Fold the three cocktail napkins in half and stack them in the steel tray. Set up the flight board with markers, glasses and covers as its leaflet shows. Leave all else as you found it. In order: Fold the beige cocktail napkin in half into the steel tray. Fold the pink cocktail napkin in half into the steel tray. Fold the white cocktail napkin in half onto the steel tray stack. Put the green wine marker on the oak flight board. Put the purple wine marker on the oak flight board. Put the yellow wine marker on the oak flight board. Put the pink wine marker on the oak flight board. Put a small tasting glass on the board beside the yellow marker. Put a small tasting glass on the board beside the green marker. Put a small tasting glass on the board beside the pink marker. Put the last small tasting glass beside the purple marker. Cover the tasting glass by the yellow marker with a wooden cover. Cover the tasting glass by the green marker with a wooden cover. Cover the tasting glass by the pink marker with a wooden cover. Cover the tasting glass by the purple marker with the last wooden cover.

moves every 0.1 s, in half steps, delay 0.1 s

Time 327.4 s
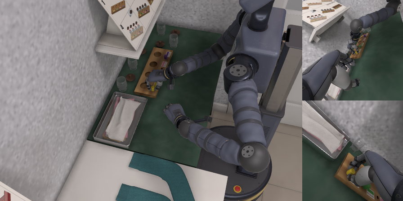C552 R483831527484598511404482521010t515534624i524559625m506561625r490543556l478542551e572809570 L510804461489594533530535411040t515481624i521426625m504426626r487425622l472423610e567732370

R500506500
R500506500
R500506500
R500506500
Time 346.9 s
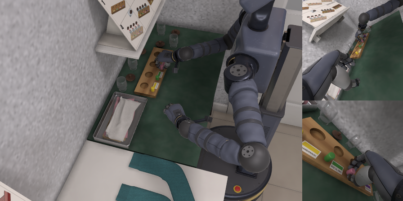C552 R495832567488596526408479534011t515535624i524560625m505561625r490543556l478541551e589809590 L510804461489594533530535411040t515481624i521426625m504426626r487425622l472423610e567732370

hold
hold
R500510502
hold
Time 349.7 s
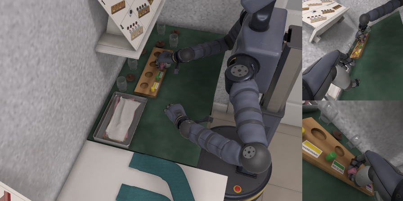C552 R495833566487596526409478534008t513538623i523560625m505562625r490543556l478541551e590809589 L511804460489594533530535411040t515481624i521426625m504426626r487425622l472423610e567732370

R498518504t504519493m501488495
R500512504t504518494i498490497m500489496
R500506502t504517494i498491497
R500500502500500496500m500490496
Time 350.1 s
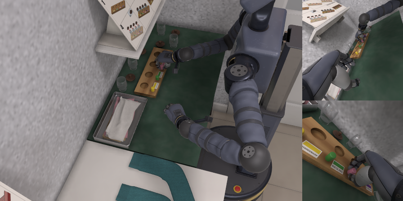C552 R495833566488596526408479534009t513536623i524559625m506562625r490543556l478541551e590810589 L510804461489594533530535411040t515481624i521426625m504426626r487425622l472423610e567732370

R500496502500500496500t503517494
R500494502t503516494i498492497
R500494502
R500496500m500491496
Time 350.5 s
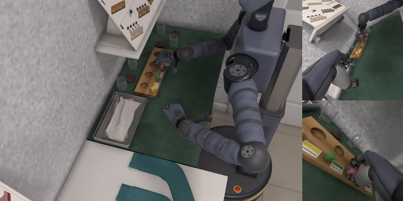C552 R495832567490596526408482534009t514536624i524559625m505562625r490543556l478541551e589809589 L510804461489594533530535411040t515481624i521426625m504426626r487425622l472423610e567732370

hold
hold
Rt502516495
hold
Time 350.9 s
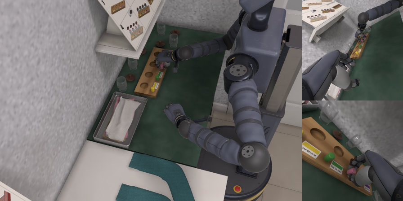C552 R495832567490596526408481534009t514536624i524560625m505562625r490543556l478541551e589809589 L510804461489594533530535411040t515481624i521426625m504426626r487425622l472423610e567732370

hold
hold
hold
R500504502
R500506502500500502500
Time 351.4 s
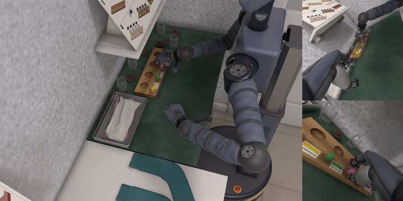C552 R495832567490596526408481534009t514536624i524560625m505562625r490543556l478541551e589809589 L510804461489594533530535411040t515481624i521426625m504426626r487425622l472423610e567732370

R500506502
R500504502500500502500
R498504502
R498504500500498502500
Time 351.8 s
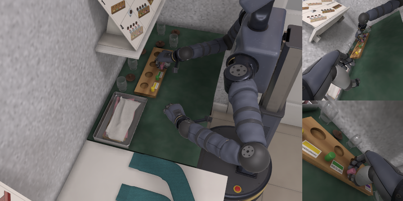C552 R495833567489596526408481534009t514536624i524560625m505562625r490543556l478541551e590809589 L510804461489594533530535411040t515481624i521426625m504426626r487425622l472423610e567732370

hold
hold
hold
Rt501508498i499496499m501496499
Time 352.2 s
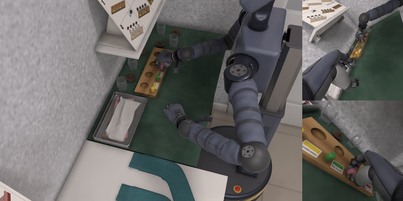C552 R495833567488596525408480534009t513536624i524559625m505562625r490543556l478541551e590809589 L510804461489594533530535411040t515481624i521426625m504426626r487425622l472423610e567732370

R500500500t501500500i500500501m500499500
Rt500499500i500502500m500502500
R500500500t500497500i500503500m500503500
Rt500497499i500504499m500504499
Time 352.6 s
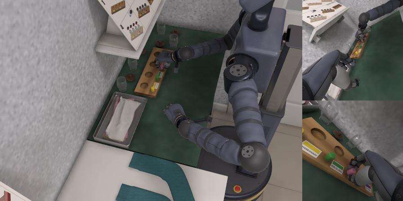C552 R495833567488596525408480534013t514534624i524561626m505563626r490543556l478541551e590809589 L510804461489594533530535411040t515481624i521426625m504426626r487425622l472423610e567732370

Rt500491500i500508500m500508500r500499502l500499501
Rt501491500m500506500r500500504l501497503
Rm501502500r500499504l501498505
Ri499501500r500497504
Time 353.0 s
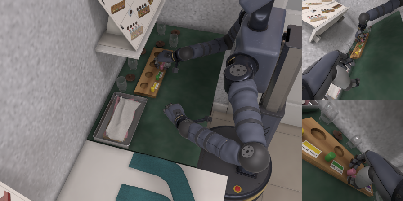C552 R495832567488596525408480534028t514527624i524569626m505571626r490543559l478539553e590809589 L510804461489594533530535411040t515481624i521426625m504426626r487425622l472423610e567732370

Rr500498504
R500498500t501496500i499503500m500503500r500499504l500501503
R500488500t501488500i500512500m500512500r500500504l500500503
R500476500t501484500i500517500m500517500r500500502
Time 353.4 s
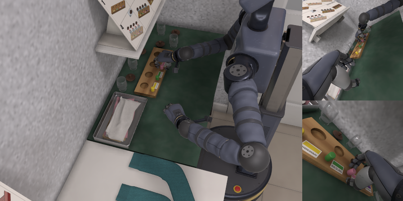C552 R495832567488596525408480534033t515522624i523571626m506571625r490540564l478540557e590809589 L510804461489594533530535411040t515481624i521426625m504426626r487425622l472423610e567732370

R500462500t500487500m500513500r500500502
R496452500l501500501
R481450490498496500500
R464454476496490500500
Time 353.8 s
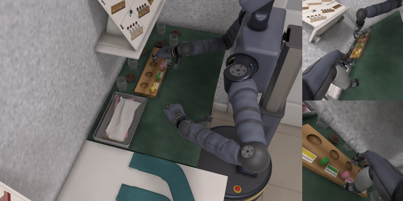C552 R495824566488596525408480533063t515508624i524586626m506586625r490540566l479539559e587809589 L510804461489594533530535411040t515481624i521426625m504426626r487425622l472423610e567732370

R449464466494484499500e445486492
R440478463494482499500e443484492
R436484461492480501500
R436486459492480501500
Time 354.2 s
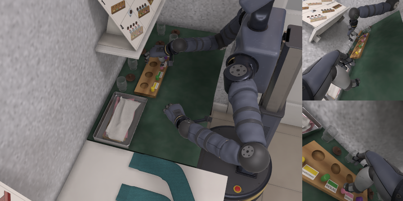C552 R483817559486597520405482523064t515507624i524586626m506586625r490540566l479539559e576806587 L510804461489594533530535411040t515481624i521426625m504426626r487425622l472423610e567732370

R436484459492480501500e441470502
R436484461492480501500e441464509
R436488465492480499500e446468498
R434492464492480499500
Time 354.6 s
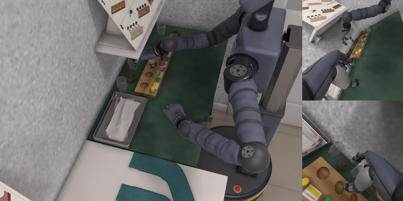C552 R469814550484598512402482510064t515507624i524586626m506586625r490540566l479539559e564801586 L510804461489594533530535411040t515481624i521426625m504426626r487425622l472423610e567732370

R432496464492478501500
R431500468492476501500
R429504472492476501500
R430506474492476501500
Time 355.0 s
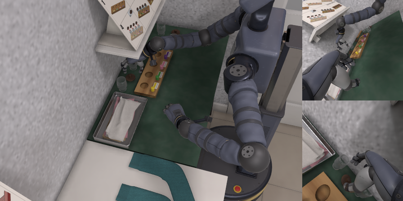C552 R455814542483599504402483494064t515507624i524586626m506586625r490540566l479539559e554795582 L510804461489594533530535411040t515481624i521426625m504426626r487425622l472423610e567732370

R438510477494480501500
R450512482496486502500
R465514488
R479514494498498500500
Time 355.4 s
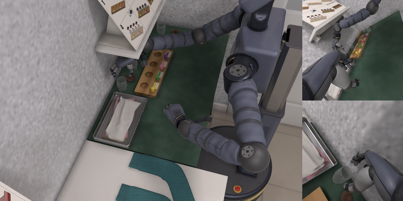C552 R442816537483599498403483482064t515507624i524586626m506586625r490540566l479539559e545788578 L510804461489594533530535411040t515481624i521426625m504426626r487425622l472423610e567732370

R490510499
hold
R500500500500500502500
hold
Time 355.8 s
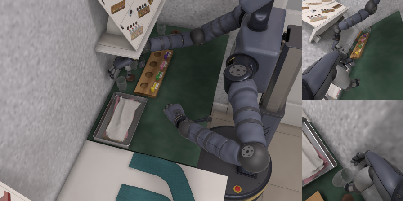C552 R440817537483599497403483482064t515507624i524586626m506586625r490540566l479539559e543787576 L510804461489594533530535411040t515481624i521426625m504426626r487425622l472423610e567732370

hold
R500504502
R502508502
R502512500
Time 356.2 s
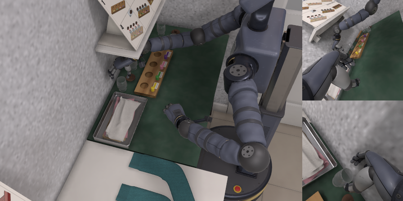C552 R440818537483598497403483482064t515507624i524586626m506586625r490540566l479539559e544787576 L510804461489594533530535411040t515481624i521426625m504426626r487425622l472423610e567732370

R502514500500498500500
R502520500
R502524500
R502524500
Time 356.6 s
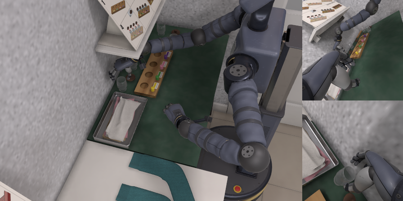C552 R440822537483598497403483481064t515507624i524586626m506586625r490540566l479539559e544788576 L510804461489594533530535411040t515481624i521426625m504426626r487425622l472423610e567732370

R500522500
R500520500
R500518500
R500514500
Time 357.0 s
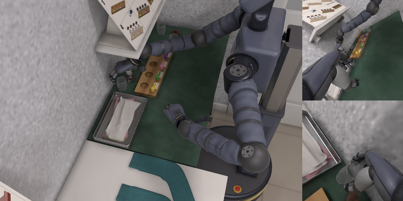C552 R440826537483598497403483481064t515507624i524586626m506586625r490540566l479539559e545789575 L510804461489594533530535411040t515481624i521426625m504426626r487425622l472423610e567732370

R500510500
hold
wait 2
Rt500506500i500496500m500495500
hold
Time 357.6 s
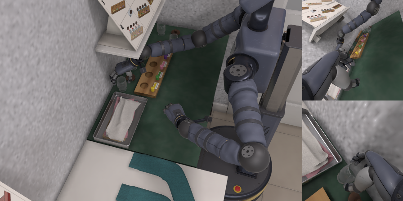C552 R440828537483598497403483481064t515507624i524586626m506586625r490540566l479539559e546790575 L510804461489594533530535411040t515481624i521426625m504426626r487425622l472423610e567732370

Rt500506500i500496500m500495500
Rt500505500i500495500m500495500
Rt500504500m500495500
Rt500504500i500495500m500495500
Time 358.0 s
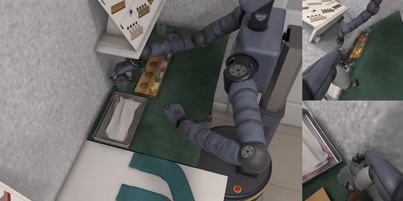C552 R440828537483598497403483481052t515514624i523582626m506580625r490540566l479539559e546790575 L510804461489594533530535411040t515481624i521426625m504426626r487425622l472423610e567732370

Rt500498500i500495500m500495500
Ri500495500m500500499
Rt500502500i500499500m500499500
Rt501510499i500499499m500498499r500500498l500500499
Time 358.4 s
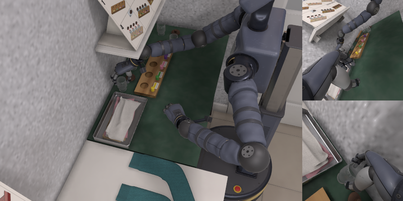C552 R440828537483598497403483481048t515513624i524576626m506576626r490540566l479539559e546790575 L510804461489594533530535411040t515481624i521426625m504426626r487425622l472423610e567732370

Rt501516498i500496499m500494499r500500497l500500497
Rt501516498i499494499m500493498
Ri499492499m500492498r500500497
Rm500491498r500500497l501501498
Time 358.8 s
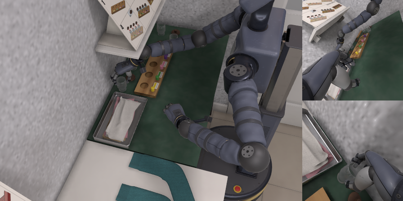C552 R440828537483598497403483481045t515516624i524577625m506576625r490540563l479539557e546790575 L510804461489594533530535411040t515481624i521426625m504426626r487425622l472423610e567732370

Rl501501498
Rt500515498m500492498r500500497l501501498
Rl500500498
Rr500501497l500500498
hold
R502498500t501515498r500501497l500501498
